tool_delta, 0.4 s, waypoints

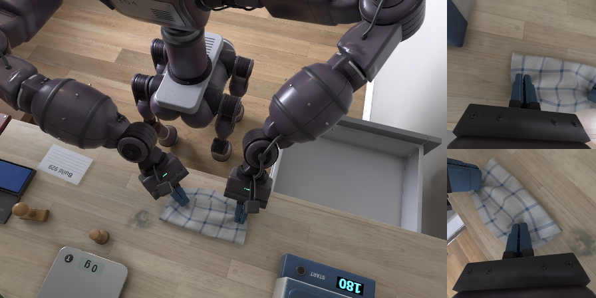R -117 692 191, 45 74 -50, -75 1 -66, 2. L 25 691 151, -22 74 -64, -95 -1 31, 2. Camera 1625, -2 91 42, 100 2 0

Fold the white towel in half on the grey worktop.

R496503500500499500524 L497494504500499500524
